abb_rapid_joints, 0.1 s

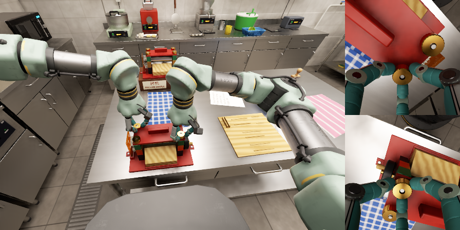R joints 85 26 -76 116 -136 130 143, 418 -79 156, 0 -1 -100, 17 99 0, 25, tips 0 -21 146, 18 10 146, -18 10 146. L joints 112 23 -114 103 -97 85 -151, 477 86 156, -1 0 -100, -94 33 1, 25, tips 0 20 146, 17 -10 146, -18 -10 146. Torso joints 382. Base. Head -7 45. Camera 108 -10 570, 70 -9 -71, -12 -99 0
T_ROB_R: MoveAbsJ [84.7,25.7,-75.8,116.1,-136.2,129.5,143.0], vmax, fine, tool0;
T_ROB_R: g_MoveTo 25.0;
T_ROB_R: Set_thumb [0.0,-20.6,146.3];
T_ROB_R: Set_index [17.5,10.3,146.1];
T_ROB_R: Set_middle [-18.2,9.6,146.3];
T_ROB_L: MoveAbsJ [112.0,22.6,-114.3,102.6,-96.9,84.7,-151.0], vmax, fine, tool0;
T_ROB_L: g_MoveTo 24.7;
T_ROB_L: Set_thumb [0.0,19.8,146.5];
T_ROB_L: Set_index [17.4,-10.4,146.1];
T_ROB_L: Set_middle [-18.3,-10.3,146.1];
Set_torso [382.5];
Set_base [0.0,0.0,0.0];
Set_head [-6.9,44.6];

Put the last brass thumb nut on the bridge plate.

T_ROB_R: MoveAbsJ [88.5,26.4,-79.8,116.1,-130.4,123.4,114.6], vmax, fine, tool0;
T_ROB_R: g_MoveTo 27.9;
T_ROB_R: Set_thumb [0.0,-22.6,146.3];
T_ROB_R: Set_index [20.1,10.8,146.1];
T_ROB_R: Set_middle [-19.7,11.2,146.2];
T_ROB_L: MoveAbsJ [111.6,23.1,-112.9,102.8,-98.0,86.1,-119.1], vmax, fine, tool0;
T_ROB_L: g_MoveTo 28.7;
T_ROB_L: Set_thumb [0.0,22.3,146.4];
T_ROB_L: Set_index [19.9,-12.4,146.1];
T_ROB_L: Set_middle [-20.4,-11.4,146.1];
Set_base [0.0,0.1,0.0];
